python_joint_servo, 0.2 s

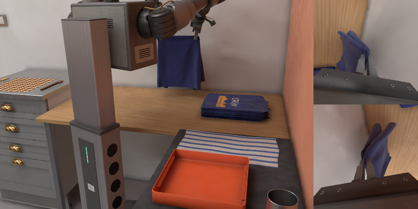R joints 108 10 -107 69 -52 13 43, 702 -15 385, 35 40 -85, -82 -31 -48, 7. L joints 122 16 -120 100 -71 -2 102, 621 190 383, 45 17 -88, 82 32 48, 7. Torso joints 840. Base. Camera -926 -1046 628, 72 61 -33, 63 -77 -4
right.servo_j([1.887, 0.171, -1.860, 1.207, -0.902, 0.234, 0.753])
right.gripper.move(0.007)
left.servo_j([2.130, 0.278, -2.093, 1.746, -1.239, -0.027, 1.776])
left.gripper.move(0.007)
torso.move(0.840)
base.move(0.000, 0.000, 0.000)

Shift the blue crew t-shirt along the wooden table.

right.servo_j([1.913, 0.173, -1.849, 1.209, -0.915, 0.242, 0.756])
left.servo_j([2.164, 0.274, -2.094, 1.739, -1.247, 0.002, 1.765])
left.gripper.move(0.008)
